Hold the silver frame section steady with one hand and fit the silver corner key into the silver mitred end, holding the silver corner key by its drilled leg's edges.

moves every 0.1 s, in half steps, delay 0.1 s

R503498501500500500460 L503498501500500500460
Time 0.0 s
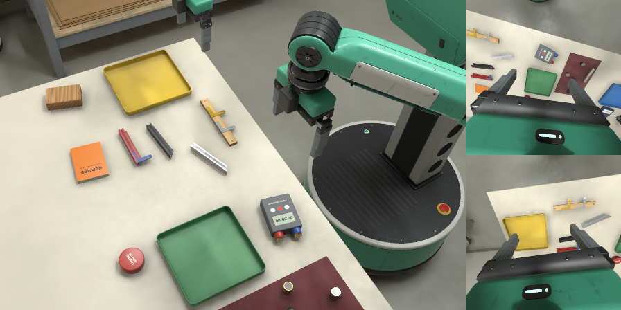C552 R480710509500600500552500415110e505675596 L534687412500600499553499415110e623646388

R501504487500508496460 L497510519500500500460
R499514466499520487460 L486526545499502503460
R497520451498528484460 L477540561499502503460
R496522448497530482476 L474542564499502503460
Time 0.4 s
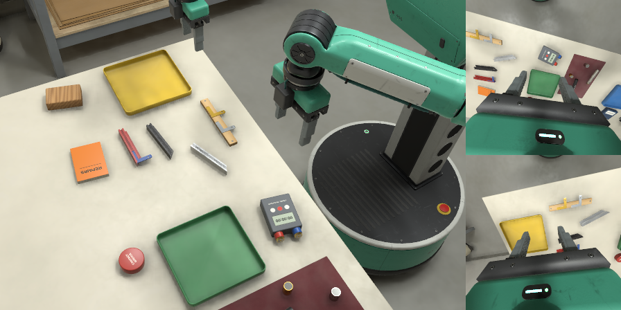C552 R480712504506600500543497410050e505676592 L532691419499600499552500415059e621647389

R499522449499532481500 L477542565499502503480
R500522448499532481500 L477542565
R500522448498530484500 L476542564499500503500
R499524451498530484500 L478544563500502504500
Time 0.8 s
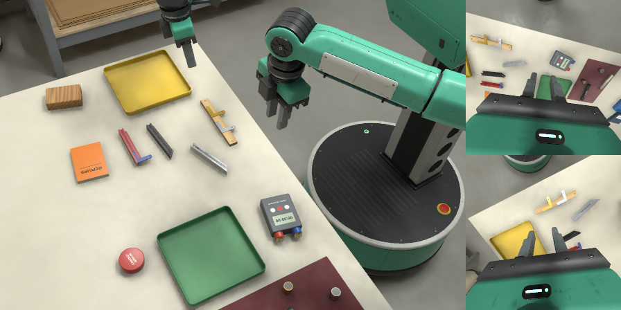C552 R479717493520598496520492402036e504679581 L526700432498600498552499414028e613651394

R501526450497530482500 L478544563
R503526449497530482500 L477546561499502503500e459516532
R502528452500530483500 L477546561
R502530452500532483500 L477546561499502503500
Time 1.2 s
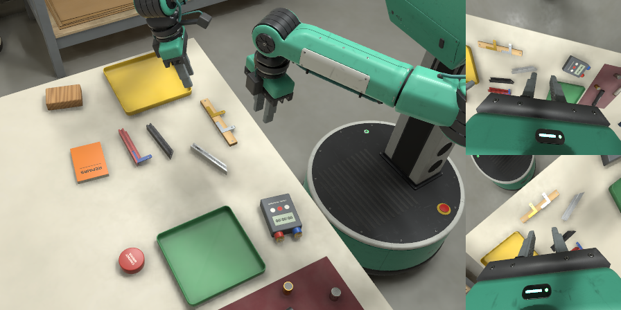C552 R479724482532594489496489401036e505683571 L521711445496600497550499414028e604655400

R504532451497532482500 L478550558500502504500
R505532455497530482500 L478550557
R506534457498530484500 L478550557499500503500
R509536458498530484500 L480554556497502503500
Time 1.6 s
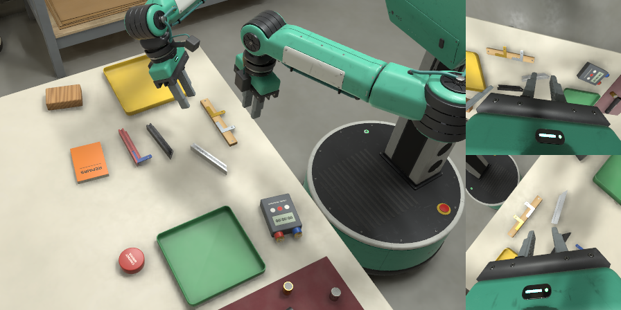C552 R479731472541589479472491404036e507688562 L515722458495600497550500413028e596660407

R509538459497530482500 L480556551
R510540461497532482500 L480560547500502504500
R514542464499532481500 L479562545
R516544470499530481500 L482566540499502503500
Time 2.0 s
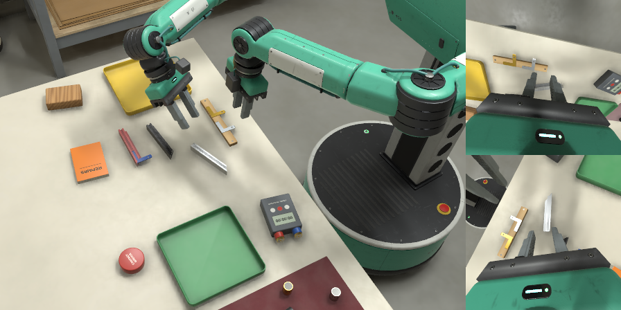C552 R481740463546583468450495414036e509694557 L510735469492600495549500413028e588666415

R515538474498526486500 L486560529499502503500
R512528482498522490500 L490546519
R510516492500514494500 L497528508
hold
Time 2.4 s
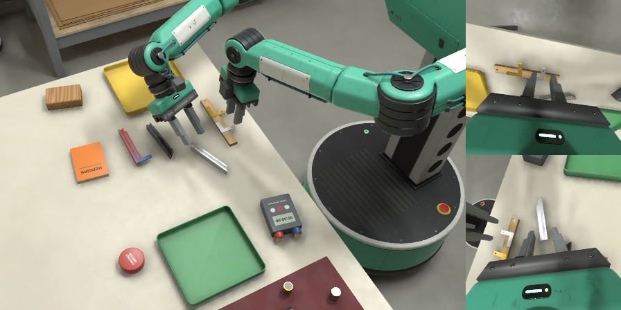C552 R483748458548577459435500424036e511701556 L506747475492600495548500412028e584674422

hold
hold
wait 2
R506496500 L504496500
hold
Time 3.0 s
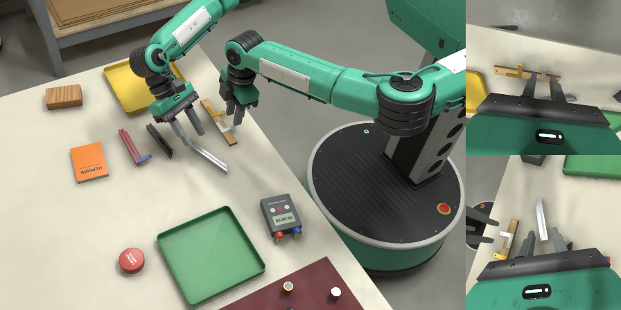C552 R483748458548577458434501425036e512702557 L507748475491599495548500412028e584675422

hold
hold
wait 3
R509508496498500501500 L500510496499500503500
R514520492 L500524494
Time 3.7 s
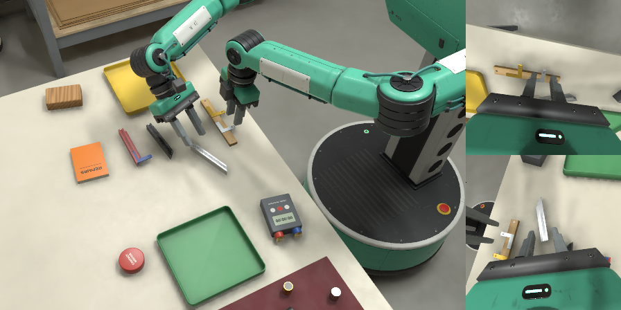C552 R483748458548577458434501425036e512702557 L507747475491599495548500412028e584674422

R510528494499498498500 L500530496
R505528496 L501528497
R504524498 L502522499501498502500
R504518500 L503516501
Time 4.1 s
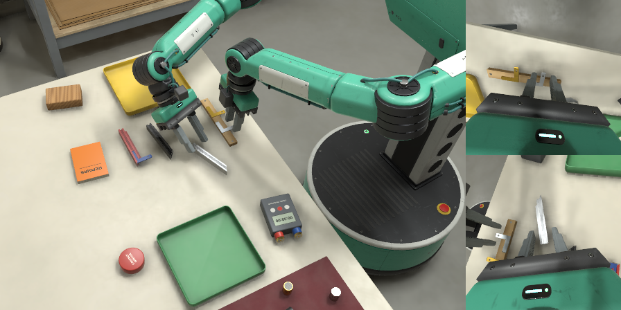C552 R485754457549576458435501424036e513704555 L506753474490599495548500412028e584678422

hold
hold
R503498501499500503464 L503500501500500500472
R503498501
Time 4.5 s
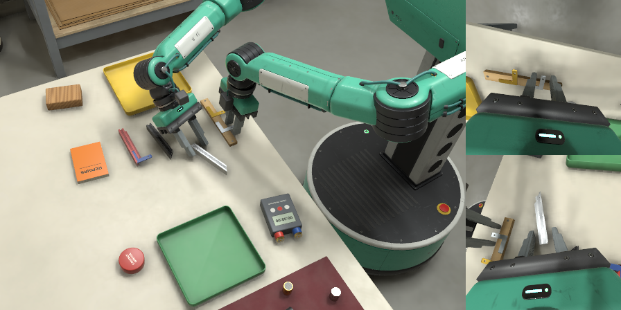C552 R485757457549576458435501424036e513705555 L506756474490599495549500413028e584679423

R503498501500500500500 L504500498
hold
hold
hold
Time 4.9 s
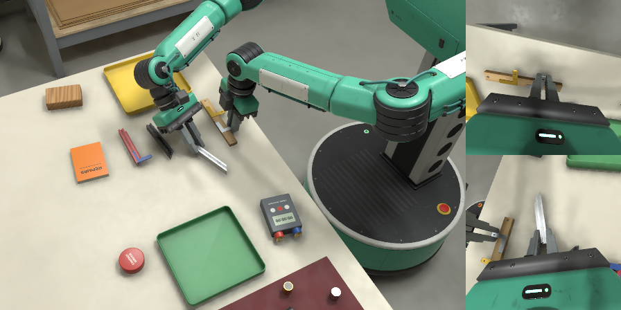C552 R485757457549576458435500424012e513706555 L506756474490599495549500413009e584679423

L502486499
R502500499 L504474494
L510466477500494500500
L519468456500486500500
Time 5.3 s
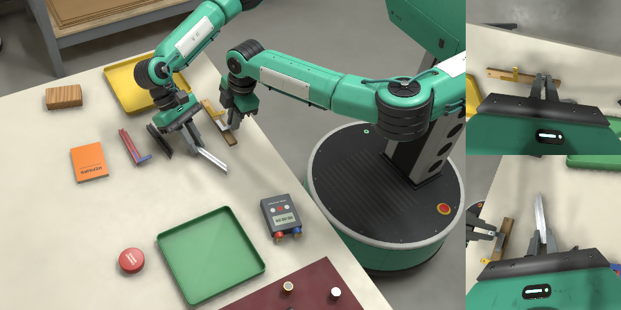C552 R485757457549576458435500424012e513705555 L507752473490599495549500413009e584678422

L523476439500482500500
L525484434500482500500
L525492434500482500500
L525496434500482500500
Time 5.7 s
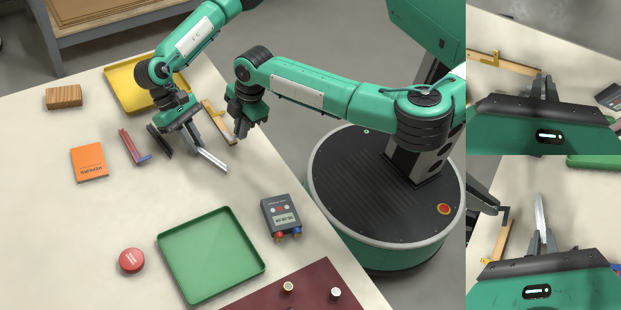C552 R485757457549577458435500424012e513705555 L511748460490599493560500420009e590674413

L525502434499482498500
L522506433499482498500
L519512434500484500500
L516520439500484500500
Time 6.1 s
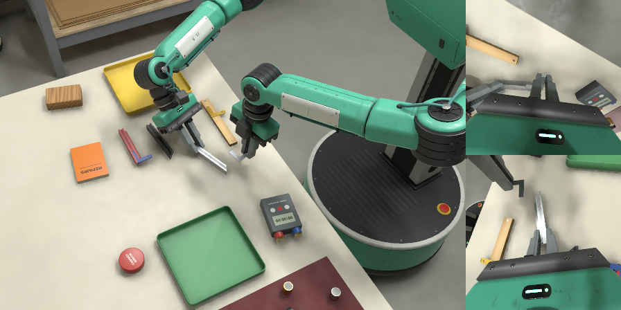C552 R485757457549577458435500424012e513705555 L516749446492599492570500429009e597674405

L508526460500486500500
L498526484500490500500
L497516497
hold
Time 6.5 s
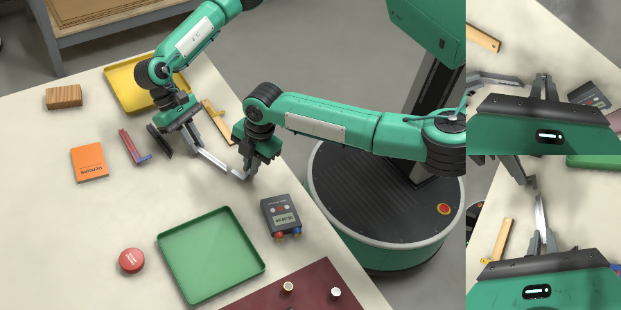C552 R485757457549577458435500424012e513705555 L517755438493599492576500435009e601677401

hold
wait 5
L500498500
hold
L501498502
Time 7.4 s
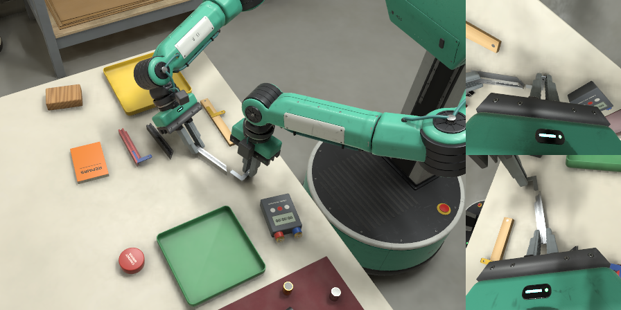C552 R485757457549577458435500424012e513705555 L516755438493599492576500435009e600677402

hold
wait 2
L496496506501500497500
L492496512503500497500
L492496512
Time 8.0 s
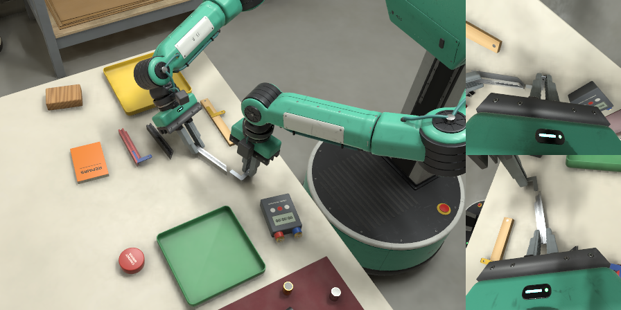C552 R485757457549577458435500424012e513705555 L516755439493599492576500435009e600677402

L495498509
L497500503
L500504500
L499502498
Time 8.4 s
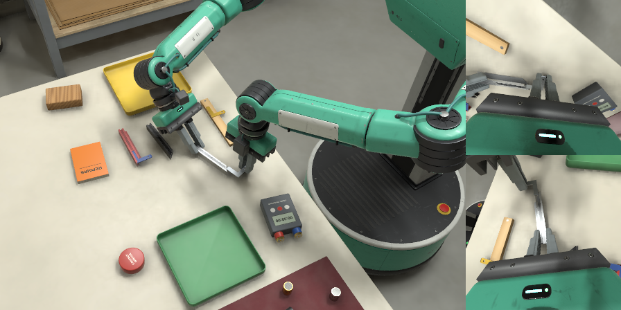C552 R485757457549577458435500424012e513705555 L514754441494600493576500435009e598677404

L499500498
L497498499
L495498504
L492498507
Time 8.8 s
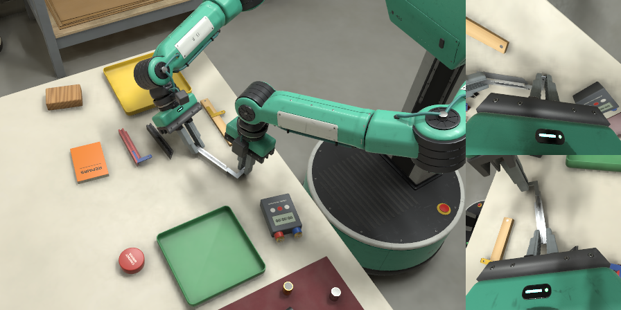C552 R485757457549577458435500424012e513705555 L514755440494600493576500435009e598678404

L493498509
hold
hold
hold
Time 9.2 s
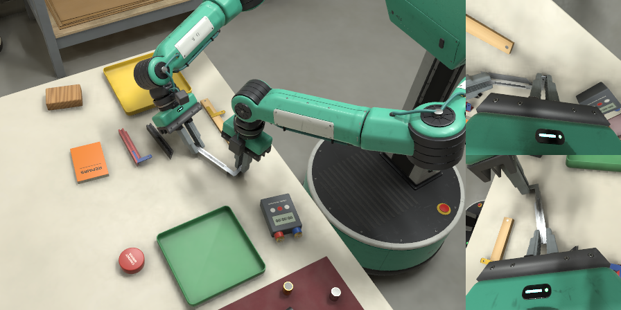C552 R485757457549576458435500424012e513705555 L512755442494600493576500435009e596678406

hold
L497496503
L491496510
L488498513
L490498513500500500500
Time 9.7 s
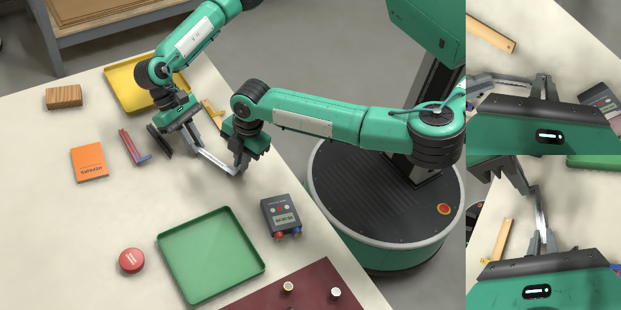C552 R485757457549576458435500424012e513705555 L511755442494600493576500435009e595678407

L489498511
L489498511
L491498510
L493498509
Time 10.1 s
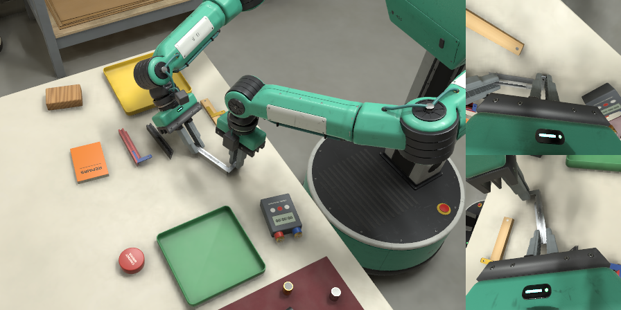C552 R485757457549577458435500424012e513705555 L508755445495600493576499435009e593679410

L494498507
L496498506
hold
hold
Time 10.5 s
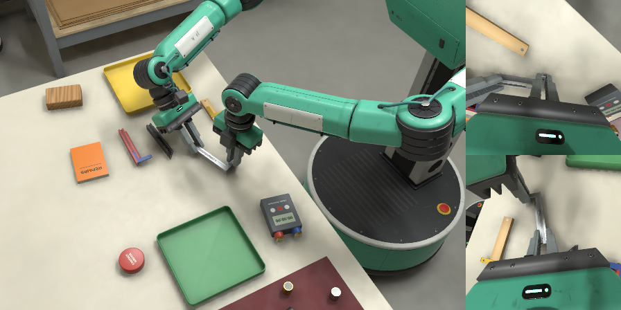C552 R485757457549577458435500424012e513705555 L507755446495600493577499436009e592679411

L501498502
L502498499
L504498498
hold
L503498501
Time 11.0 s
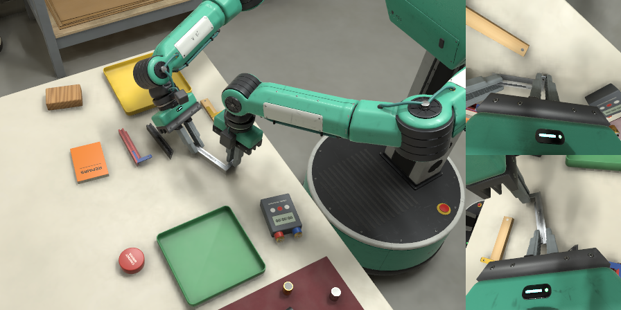C552 R485757457549577458435500424012e513705555 L507755446495600493576499435009e592679411

Le494496507
hold
hold
L503498501500500500519
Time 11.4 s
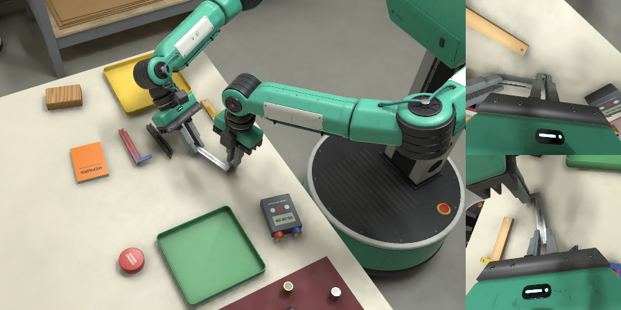C552 R485757457549576458435500424012e514705555 L507755446495600493576499435009e592678411

hold
hold
hold
R504500500500500500524 L502496499
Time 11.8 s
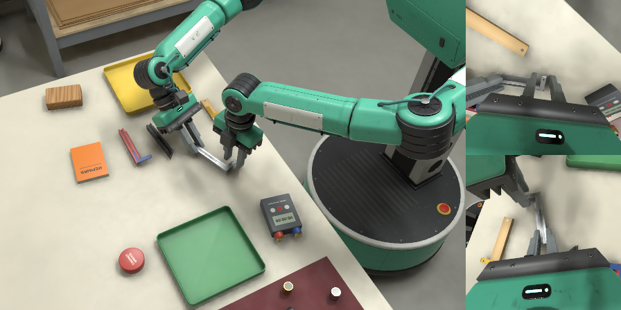C552 R485757457549577458435500424012e514705555 L507755446495600493576499435028e592678411

L502484499
L502468499
L507446497
R503492501 L512426493
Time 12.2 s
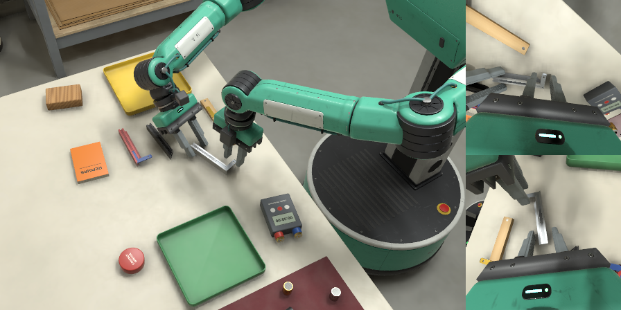C552 R485757457549577458435500424036e514705555 L507752446495600493576499435028e592676411

R503480501 L517412484
R503466501 L523412482
R500444504 L525426481
R493426509 L520446485
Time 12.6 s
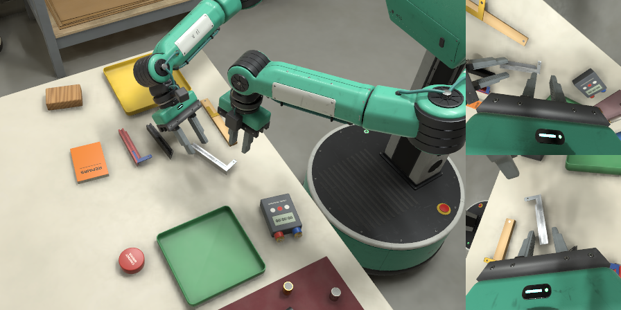C552 R485753457549577458435500424036e513704556 L510734443495600493576499435028e596667406

R485412517 L511470491
R482412520 L506490498
R482426518
R485448517
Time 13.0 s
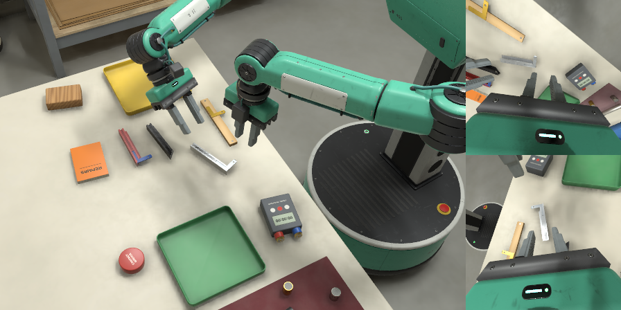C552 R482736460549577458435500424036e510696559 L513727441495600493576499435028e598663404

R493470509
hold
hold
R503498501
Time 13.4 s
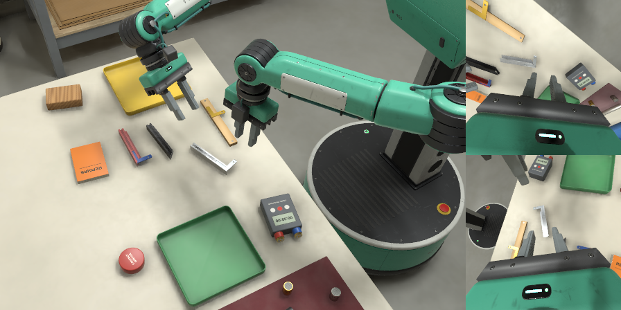C552 R480729462549576458435500424036e509693560 L513727441495600493576499435028e598663404

hold
hold
hold
hold
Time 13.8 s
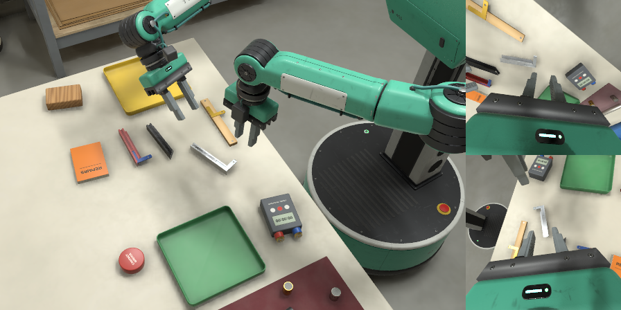C552 R480729462549576458435500424036e509693560 L513727441495600493576499435028e598663404

hold
hold
hold
hold
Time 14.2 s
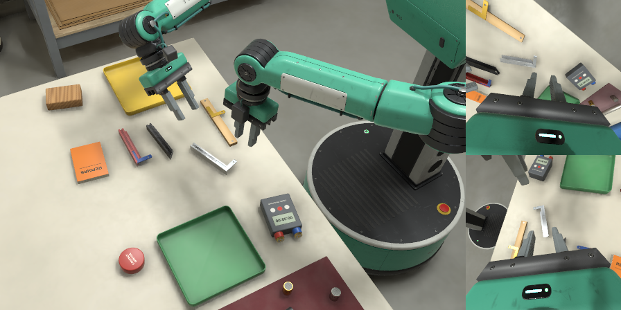C552 R480729462549576458435500424036e509693560 L513727441495600493576499435028e598663404

done
